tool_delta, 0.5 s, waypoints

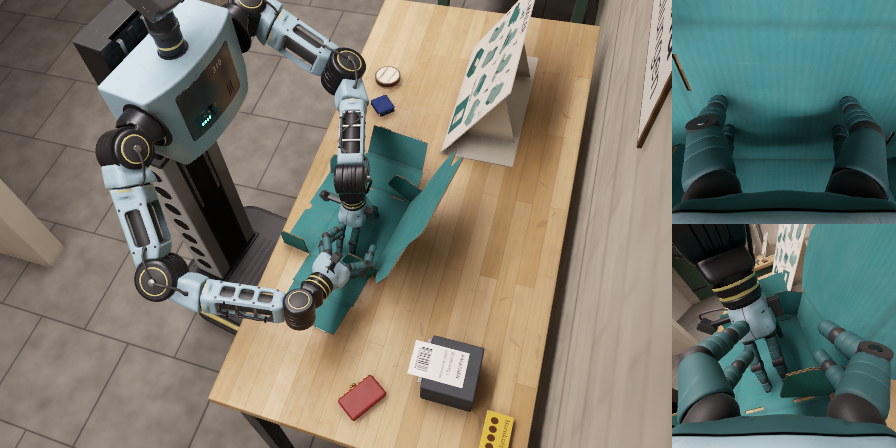R -80 1203 721, 52 20 83, 79 27 -56, 70, tips 19 -43 129, 19 43 129, -19 42 129, -19 -43 129. L -78 1305 812, 0 100 0, 48 0 88, 112, tips 19 66 131, 19 -67 132, -19 -66 131, -19 66 131. Base. Camera 2119, -9 84 54, 99 10 0

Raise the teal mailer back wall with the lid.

R476468497513497499501t500500499i500500500m500495500r500500499 L500500509500501500490t499495502i500503500m500504502r500497502 B500500500
